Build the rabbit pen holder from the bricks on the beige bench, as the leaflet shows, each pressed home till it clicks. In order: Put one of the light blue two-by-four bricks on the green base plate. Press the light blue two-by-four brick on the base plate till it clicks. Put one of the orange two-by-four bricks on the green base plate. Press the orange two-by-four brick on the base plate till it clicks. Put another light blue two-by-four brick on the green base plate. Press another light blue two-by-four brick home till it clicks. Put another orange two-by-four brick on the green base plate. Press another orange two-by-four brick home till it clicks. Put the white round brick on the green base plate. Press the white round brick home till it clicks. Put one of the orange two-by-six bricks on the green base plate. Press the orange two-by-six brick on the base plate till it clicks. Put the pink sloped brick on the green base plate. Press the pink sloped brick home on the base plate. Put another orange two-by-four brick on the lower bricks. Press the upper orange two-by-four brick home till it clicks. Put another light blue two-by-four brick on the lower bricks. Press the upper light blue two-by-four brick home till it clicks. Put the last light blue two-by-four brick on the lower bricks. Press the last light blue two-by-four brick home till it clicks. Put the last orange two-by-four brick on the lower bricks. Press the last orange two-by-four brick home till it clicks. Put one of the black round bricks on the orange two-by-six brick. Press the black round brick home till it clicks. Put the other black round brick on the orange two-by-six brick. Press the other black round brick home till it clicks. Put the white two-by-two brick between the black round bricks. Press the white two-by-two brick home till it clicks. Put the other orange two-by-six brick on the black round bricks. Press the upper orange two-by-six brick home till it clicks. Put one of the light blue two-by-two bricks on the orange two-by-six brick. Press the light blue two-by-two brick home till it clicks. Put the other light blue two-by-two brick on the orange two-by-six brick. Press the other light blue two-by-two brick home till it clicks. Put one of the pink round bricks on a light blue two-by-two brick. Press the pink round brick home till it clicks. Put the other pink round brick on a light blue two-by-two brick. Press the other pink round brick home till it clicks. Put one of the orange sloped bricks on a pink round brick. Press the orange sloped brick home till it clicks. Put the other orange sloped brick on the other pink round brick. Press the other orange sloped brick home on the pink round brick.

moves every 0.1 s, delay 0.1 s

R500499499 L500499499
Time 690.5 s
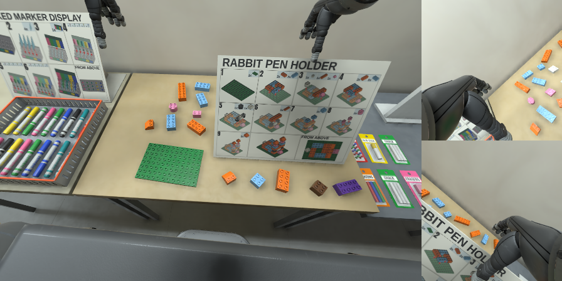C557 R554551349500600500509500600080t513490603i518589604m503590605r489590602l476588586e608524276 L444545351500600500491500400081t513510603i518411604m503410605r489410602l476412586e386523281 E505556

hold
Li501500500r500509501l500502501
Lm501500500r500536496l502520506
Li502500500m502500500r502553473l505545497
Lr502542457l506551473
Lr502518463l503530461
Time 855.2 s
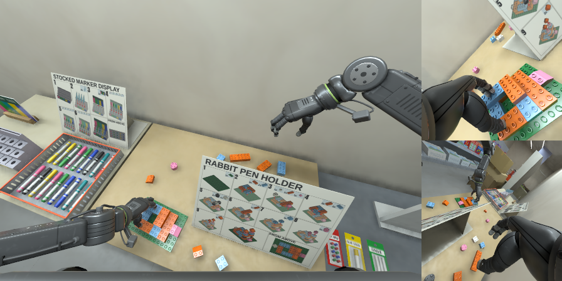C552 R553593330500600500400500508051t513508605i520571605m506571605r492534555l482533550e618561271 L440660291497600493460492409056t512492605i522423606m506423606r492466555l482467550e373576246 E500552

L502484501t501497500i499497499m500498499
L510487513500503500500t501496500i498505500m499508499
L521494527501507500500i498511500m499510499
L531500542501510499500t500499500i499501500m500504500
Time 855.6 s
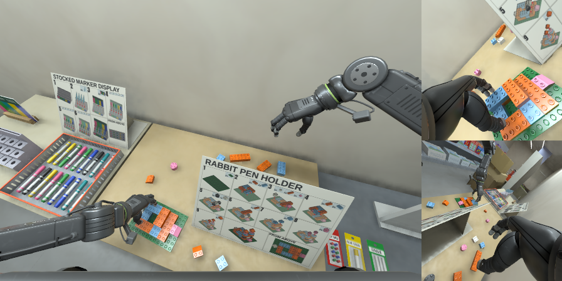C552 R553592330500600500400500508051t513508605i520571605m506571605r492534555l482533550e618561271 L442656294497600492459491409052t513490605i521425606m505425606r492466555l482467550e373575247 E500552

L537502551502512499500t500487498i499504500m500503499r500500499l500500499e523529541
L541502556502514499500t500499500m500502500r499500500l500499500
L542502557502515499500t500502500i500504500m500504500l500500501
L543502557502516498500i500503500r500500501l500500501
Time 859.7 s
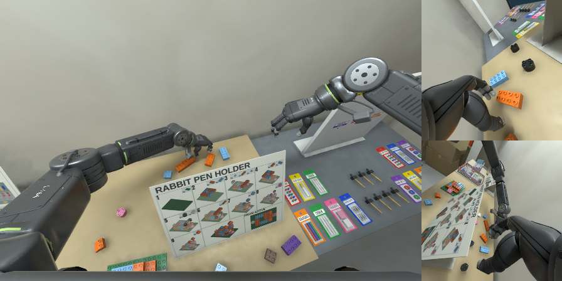C552 R553593330500600500400500508051t513508605i520571605m506571605r492534555l482533550e618561270 L489660359500600500415500447043t513488604i520433606m505432605r492466556l482467550e421590297 E500552

B507513446
B506511455
B505509464
B503506474
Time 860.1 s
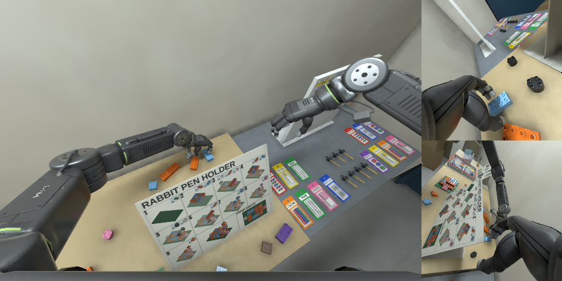C552 R553593330500600500400500508051t513508605i520571605m506571605r492534555l482533550e618561270 L489660359500600500415500447043t513488604i520433606m505432605r492466556l482467550e421590297 E500552

B501503485
hold
hold
hold
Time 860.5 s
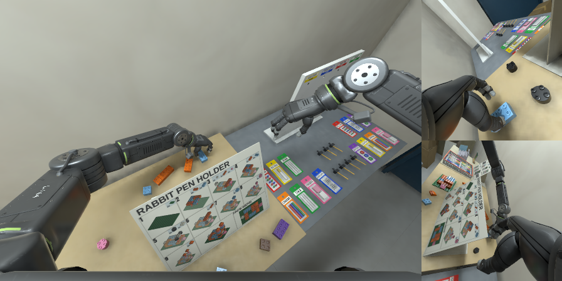C552 R553593330500600500400500508051t513508605i520571605m506571605r492534555l482533550e618560270 L489660359500600500415500447043t513488604i520433606m505432605r492466556l482467550e421590297 E500552

hold
L498503502
L496507505
L497509504
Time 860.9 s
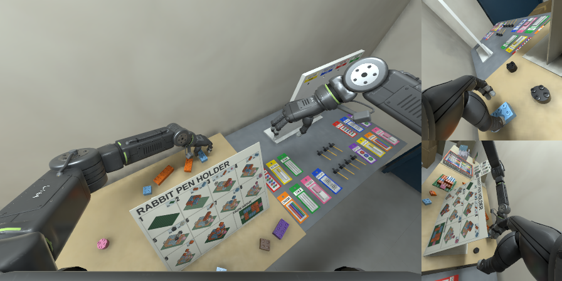C552 R553593330500600500400500508051t513508605i520571605m506571605r492534555l482533550e618561270 L489660359500600500415500447043t513488604i520433606m505432605r492466556l482467550e421590297 E500552

L498509502
L498506500
hold
L499501499
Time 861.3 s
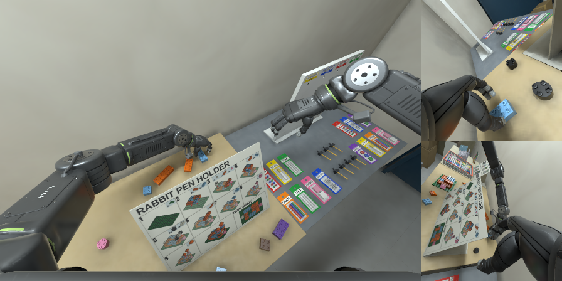C552 R553593330500600500400500508051t513508605i520571605m506571605r492534555l482533550e618561270 L489663360500600500415500447043t513488604i520433606m505432605r492466556l482467550e423591297 E500552

hold
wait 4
L500498499
hold
hold
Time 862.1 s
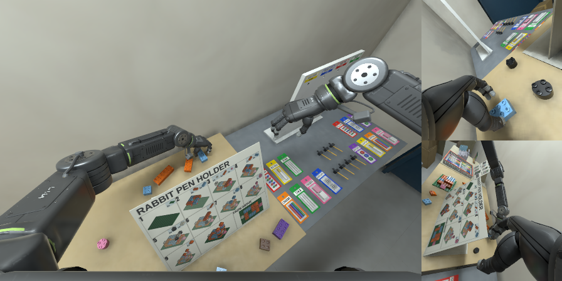C552 R553593330500600500400500508051t513508605i520571605m506571605r492534555l482533550e618561270 L489664360500600500415500447043t513488604i520433606m505432605r492466556l482467550e423592297 E500552

hold
L499504497
L499509496t500498500i500503500m500503500
L499515497499500499500t500492500i500509500m500508500
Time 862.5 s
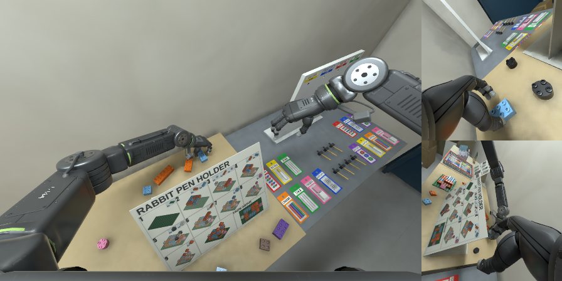C552 R553593330500600500400500508051t513508605i520571605m506571605r492534555l482533550e618561270 L489664360500600500415500447043t513488604i520433606m505433605r492466556l482467550e423592297 E500552

L499517498t500496500i500502500m500502500
L499515499500500500500t501481496i499509498m500508497r500500498l500500498
L499511498t500498500i500505500m500504500r500500499l500500499
L499506498i501502500m500504501
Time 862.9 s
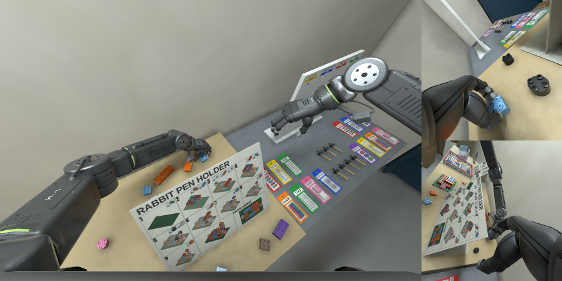C552 R553593330500600500400500508051t513508605i520571605m506571605r492534555l482533550e618561270 L489669360500600499415500447026t513478603i519440605m505440604r492466555l482467549e426594296 E500552

Lt500496499i500502499m500501500
Lt501492499i500502499m500501499r500500499
Lt501489498i499504499m500502499l500500499
Lt501488498m500503499r500500498
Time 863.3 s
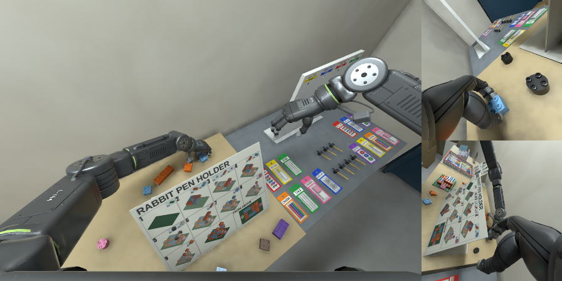C552 R553593330500600500400500508051t513508605i520571605m506571605r492534555l482533550e618561270 L489671360500600500415500447028t513481604i520440605m505440605r492466554l482467549e427595296 E500552

Li499506499m500504499l501500498
Lt501487497m500505499
Lt502486497i500507499m500506499r500499499l500499499
L498491498500501500500t502485496
L497475495500504500500t502484496i499508499m499507498
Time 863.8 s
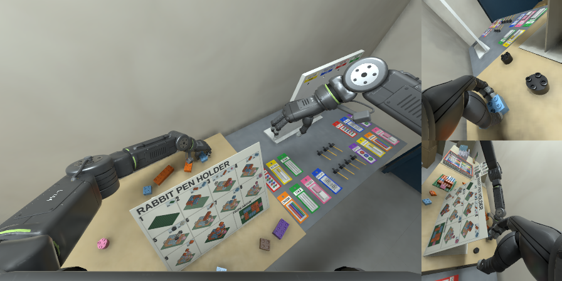C552 R553593330500600500400500508051t513508605i520571605m506571605r492534555l482533550e618561271 L489670360500600500415500447027t513480604i520440605m506440605r492466552l482467547e427595296 E500552

L494458488500508500500t502483495i499509498m499508497r500500499l500500499
L491445478500513500500t502482495i499510498m499509497e461474501
L486440469500517500500t502480494i499511497m500509497e456471498
L484439464499520500500
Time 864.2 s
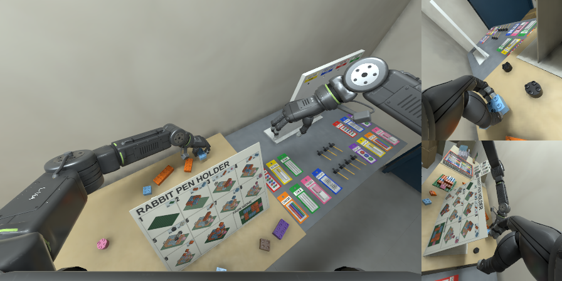C552 R553593330500600500400500508051t513508605i520571605m506571605r492534555l482533550e618560270 L487657356500600500411500455026t513479604i520440605m505440605r492466551l482466546e418590296 E500552

L482440461499522500500t502478493i498512497m500510497
L482440459499524500500t502477492m499511496r500500499
L482440459499525499500t503476492i499512497
L482441458499526500500t503475491i499513497m500512496l501500499
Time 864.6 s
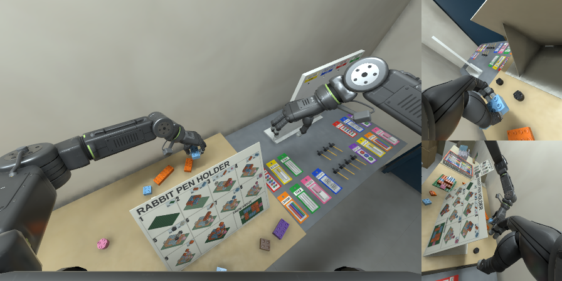C552 R553593330500600500400500508051t513508605i520571605m506571605r492534555l482533550e618561270 L481638344500600501402500478026t513479604i519440605m505440605r492466551l482466546e404581294 E500552

L482441458499526500500t503474491i499514497r500499499
L482441457499526500500t503473490i498515496m500513495e478474491
L481441458498526500500t503472489e480474491
L481441458498525500500t503471489i498516496m499514495l500499499e482474491
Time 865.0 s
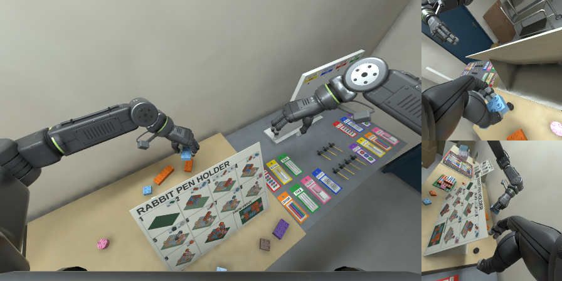C552 R553593330500600500400500508051t513508605i520571605m506571605r492534555l482533550e618561270 L476619330500600501400500507026t513479604i520440605m506440605r492465550l482466545e395573290 E500552

L481442458498525500500t503470488i499516495r499500499e484472492
L482442458499524500500t503469487i499517495m499515494r499499498l500499499e486466493
L482442459499523500500l500500499e486460492
L483443460499521500500t503471489i498515496m499513495l500500499e487454491
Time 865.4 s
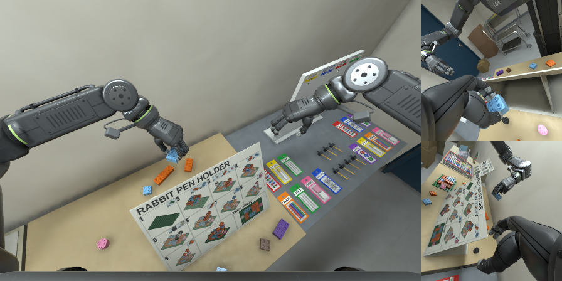C552 R553593330500600500400500508051t513508605i520571605m506571605r492534555l482533550e618561270 L470600317500600501406500533026t513479604i520441605m505441605r491464548l482465544e388563286 E500552

Re499500502 L484450464499518500500t503473490i498514496r500500499e489456490
L488461471499514500500t503475491i498513496m500512496e493463491
L492474480t503476492i498512497m500511496e495477493
L495486488t503478493m500510497e498487496
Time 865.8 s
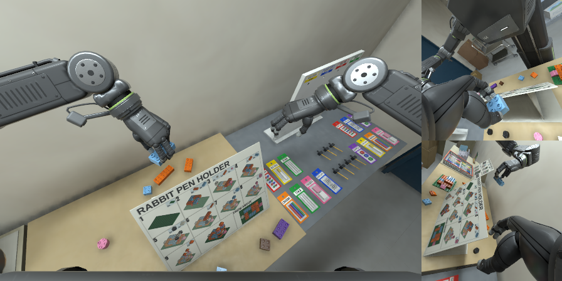C552 R553593330500600500400500508051t513508605i520571605m506571605r492534555l482533550e618560271 L465585307500600501414500551026t513479604i520441605m506441605r491464547l482465543e384549283 E500552

L497493495499502500500
Lt502478493i499512497
hold
Lt502475492i499513497m499511496
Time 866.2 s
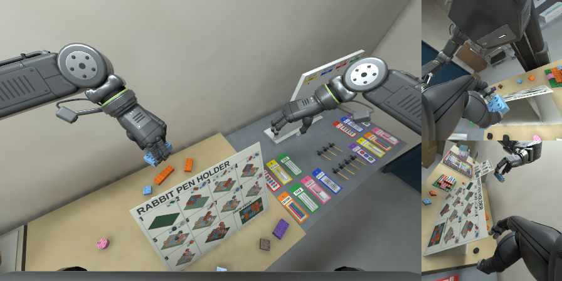C552 R553593330500600500400500508051t513508605i520571605m506571605r492534555l482533550e618560271 L464582305500600500415500553026t513479604i519440605m506440605r491464547l482465543e383546281 E500552

Lt502474490i499514496m499512495
B500499507
B500497520
Lt503473490 B500494535
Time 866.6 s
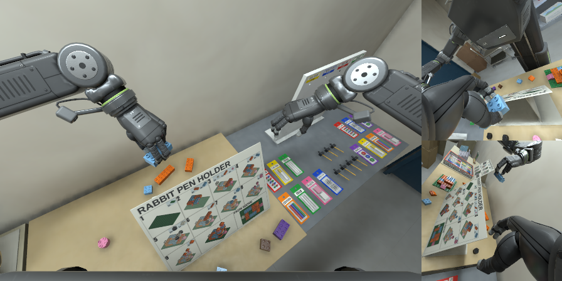C552 R553593330500600500400500508051t513508605i520571605m506571605r492534555l482533550e618560270 L464582305500600500415500553026t513479604i520440605m505441605r491464547l482465543e384546282 E500552

Lt503472489i498515496m500513495 B499492548
B499491558
Lt503473490i498514496 B499490566
B500489571
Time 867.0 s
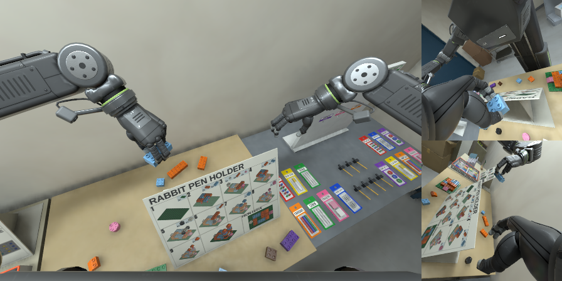C552 R553593330500600500400500508051t513508605i520571605m506571605r492534555l482533550e618560268 L464582305500600500415500553026t513479604i520441605m506441605r491464547l482465543e384546284 E500552

L500500499t503474491m499512496 B500489573
B500489572
Lt502475491i499513497m499511496 B499489568
B499490560
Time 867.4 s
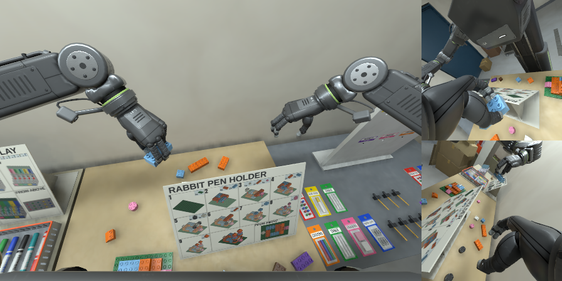C552 R553593330500600500400500508051t513508605i520571605m506571605r492534555l482533550e619560267 L464582305501600500415500553026t513479604i519440605m506441605r491464547l482465543e385546284 E500552

B500493549
B500495537
Lt502476492 B500496523
Lt502477492
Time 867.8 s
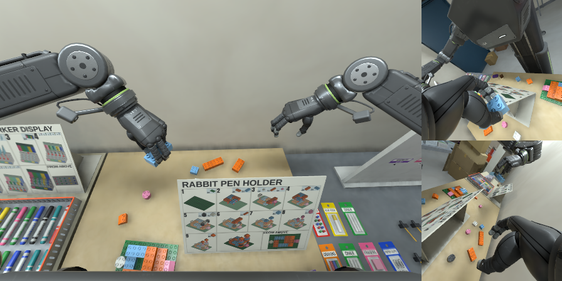C552 R553593330500600500400500508051t513508605i520571605m506571605r492534555l482533550e618560270 L464582305501600500415500553026t513479604i520440606m506440605r491464547l482465543e384546283 E500552

Li498512497
hold
hold
Lt502476491i499513496
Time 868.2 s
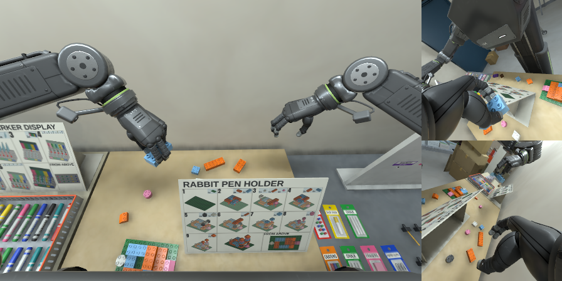C552 R553593330500600500400500508051t513508605i520571605m506571605r492534555l482533550e618560271 L464582305500600500415500553026t513479604i519440606m505441605r491464547l482465543e383546281 E500552

hold
hold
L499502497500501500500t503473490i499514496m499513495
L495512488500505500500t503471489i499515496e495499494
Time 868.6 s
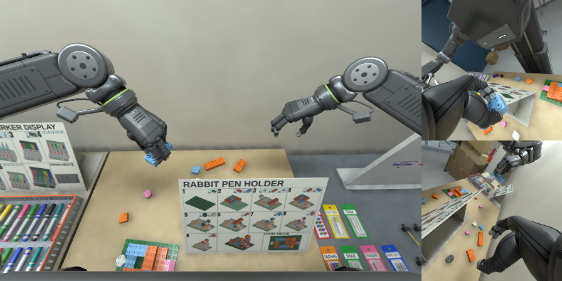C552 R553593330500600500400500508051t513508605i520571605m506571605r492534555l482533550e618560271 L464582305500600500415500553026t513479604i519440605m505441605r491464547l482465543e383546281 E500552

L490525476500510500500t503470488i499516496m500514495e492502489
L485538465500515500500t503471488e488509484
L482546458500519500500t503471489i498515496e489516484
L481550454500523500500t503473490m499513495e490518484
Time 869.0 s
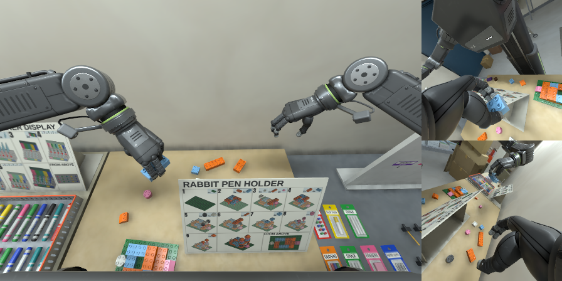C552 R553593330500600500400500508051t513508605i520571605m506571605r492534555l482533550e618560271 L461591298500600500422500563026t513479604i520441605m506440605r491464547l482465543e381547278 E500552

L480551453500525500500t502474490i498514496m499512495
L480552453500526500500t502475491i499513496
L480551453500526500500t502476492i499513497m499511496e496516490
L480552453500527501500e498512495
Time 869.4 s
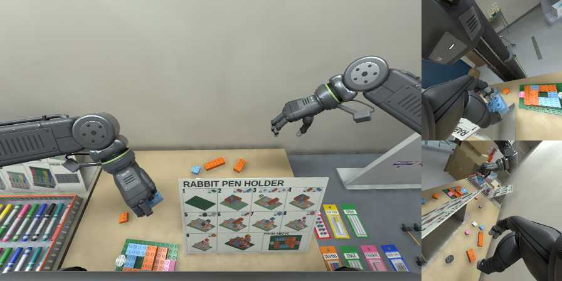C552 R553592330500600500400500508051t513508605i520571605m506571605r492534555l482533550e618560271 L455608283501600500442500582026t513479604i520441605m506441605r491464547l482465543e378553273 E500552

L480551452500527501500i498512497
L480551453500527501500
L481551453500526500500t502476492
L481552453500526500500
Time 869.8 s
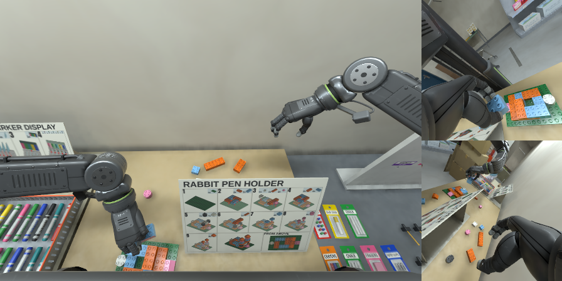C552 R553593330500600500400500508051t513508605i520571605m506571605r492534555l482533550e618560271 L448626268500600500470500595026t513479604i519440605m505441605r491464547l482465543e377558271 E500552

L481553454500525500500t502475491i499513497l500500499
L482553458500523500500
L484552463500520500500t503474490i499514496e511526507
L489544473500515500500m500512496e511522509
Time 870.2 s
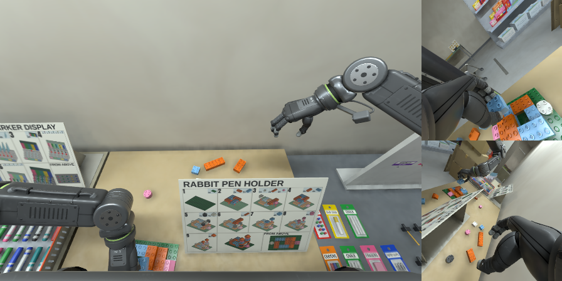C552 R553593330500600500400500508051t513508605i520571605m506571605r492534555l482533550e618560271 L442644254500600500497500600026t513479604i519440606m505441605r491464547l481465543e378567271 E500552

L493535484500510501500e510521506
L497522492t502473490
L499513496500502500500t502474490
hold
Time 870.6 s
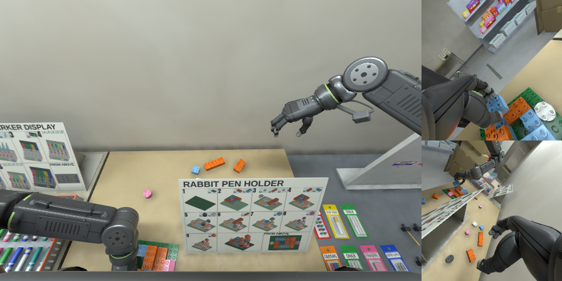C552 R553593330500600500400500508051t513508605i520571605m506571605r492534555l482533550e618560271 L440655248500600500508500600026t513479604i520440605m506440605r491464547l481465542e381574273 E500552

L500502499t502475491i499513496
hold
hold
hold
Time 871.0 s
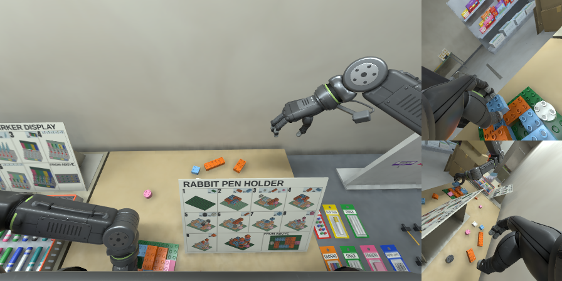C552 R553593330500600500400500508051t513508605i520571605m506571605r492534555l482533550e618560271 L440656248500600500509500600026t513479604i520440605m506440605r491464547l481465542e382575273 E500552

Lt503474491
L500499501
L501499503500501501500
L501502504500502502500
L501507502
L500512501
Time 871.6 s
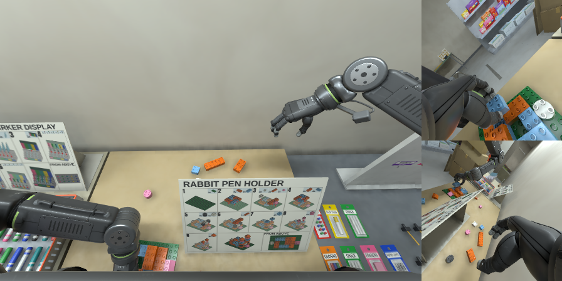C552 R553593330500600500400500508051t513508605i520571605m506571605r492534555l482533550e618560271 L440656249499600500510500600026t513479604i520441605m506440605r491464547l481465542e383575274 E500552

L500514499500500500500
L500513500
L500510501
L500506502
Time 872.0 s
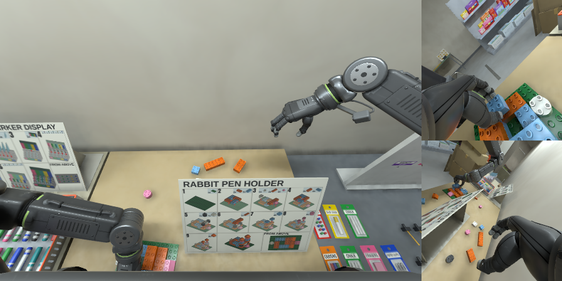C552 R553593330500600500400500508051t513508605i520571605m506571605r492534555l482533550e618560271 L440660249498600500510501599026t513479604i520441605m506440605r491464547l481465542e384578275 E500552

L500503502
L500503500
L500504500
L500505499
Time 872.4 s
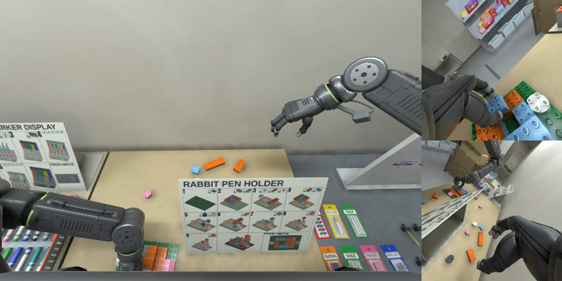C552 R553593330500600500400500508051t513508605i520571605m506571605r492534555l482533550e618560271 L440662250498600500510501599026t513479604i520440605m506440605r491464547l481465542e385579275 E500552

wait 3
L500501498t504473490m499513495
hold
hold
L501501499
L501500501
L500500502
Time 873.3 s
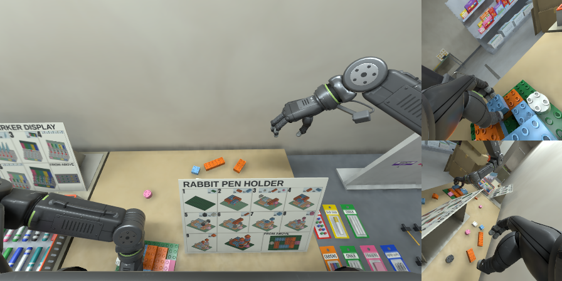C552 R553593330500600500400500508051t513508605i520571605m506571605r492534555l482533550e618560271 L440663250498600500510500599026t514479604i520441605m506441605r491464547l481465542e385579275 E500552

L498501501t503472489i498514496
L497501499
L498501497
L499501496
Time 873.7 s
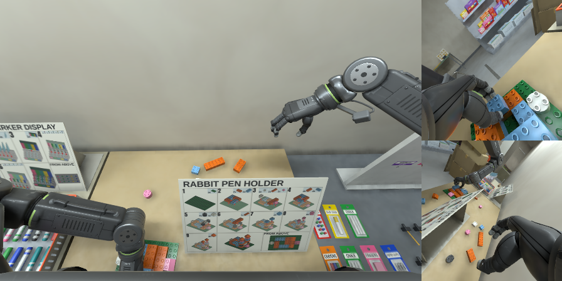C552 R553593330500600500400500508051t513508605i520571605m506571605r492534555l482533550e618560271 L440663251499600500510500599026t513479604i520441605m506441605r491464547l481465542e385579275 E500552

L500501497
L500501498
L500500499
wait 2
Lt502485496i499507499m499507498
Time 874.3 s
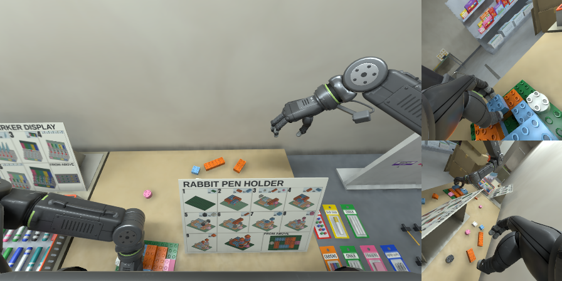C552 R553593330500600500400500508051t513508605i520571605m506571605r492534555l482533550e618560271 L440663250499600500510500599026t514479604i520440605m506441605r491464547l481465542e385579275 E500552

L500499500t500501500i500501500m500501500
Li500499500m500499500
Lt500501500i500499500m500499500
L500498499t500501500i500498500m500498500
L500495499t500502500i500497500m500497500
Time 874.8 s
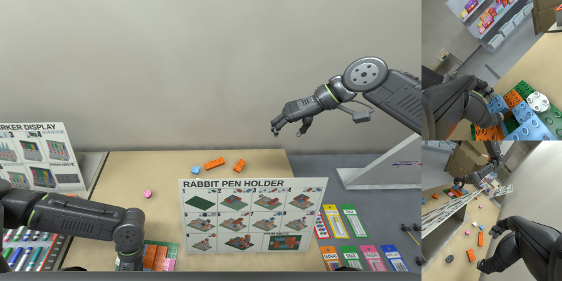C552 R553593330500600500400500508051t513508605i520571605m506571605r492534555l482533550e618560271 L440663250499600500510501599030t513482604i520439605m506439605r491464547l481465542e385579275 E500552

L500489499t500506500i500495500m500495500r500500501l500501503
L500484500t500504500i500497500m500497500
L504484508503499499500t499508500i500493500m500493500r500502505l501501505
L508487516507499498500t499507500r500501503
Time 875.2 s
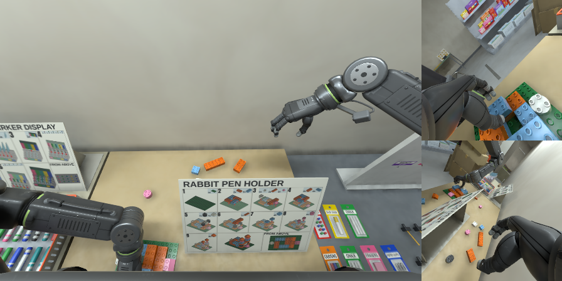C552 R553593330500600500400500508051t513508605i520571605m506571605r492534555l482533550e618560271 L440659251499600500510500599040t513486604i520434605m506434605r491464548l481466545e384577275 E500552

L510493519508499498500
L509498517507499499500r500500502l500500501
L506503511505499499500l500500501
L503506505l500500501
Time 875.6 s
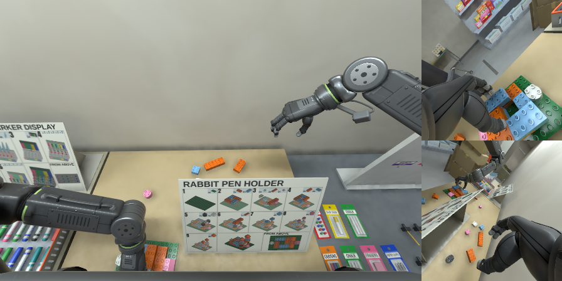C552 R553593330500600500400500508051t513508605i520571605m506571605r492534555l482533550e618560271 L443657257500600508509492599051t512493604i520429605m506429605r491466552l482467548e384576276 E500552

L501508501r500500502l500500501
L500509499
L500511499l501500501
L500514499r500500501
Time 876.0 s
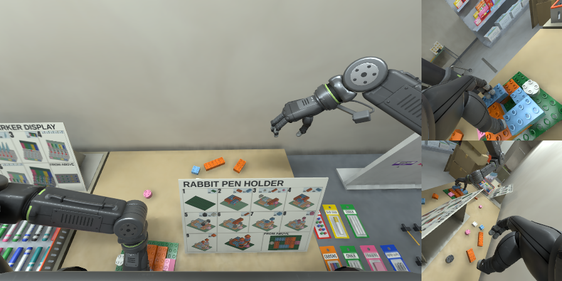C552 R553593330500600500400500508051t513508605i520571605m506571605r492534555l482533550e618560271 L444660258501600509508491599051t512493604i520429605m506429605r491466554l482467549e385577276 E500552

L499516499
L499517500m499499501
L499515500i499497500m499497502
hold
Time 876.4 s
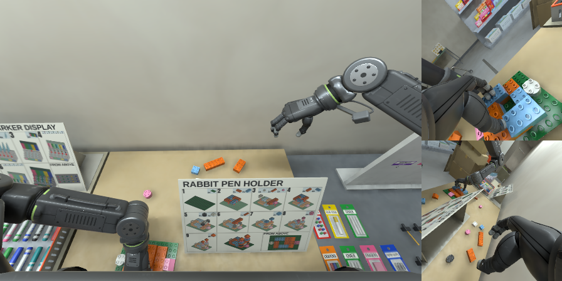C552 R553593330500600500400500508051t513508605i520571605m506571605r492534555l482533550e617561271 L443661257500600507509493599048t512493604i520432605m506433603r491466555l482467550e385578277 E500552

L499514501i499494501m499494503
Lm499493503
Li499492502m499492504
Lm499491504
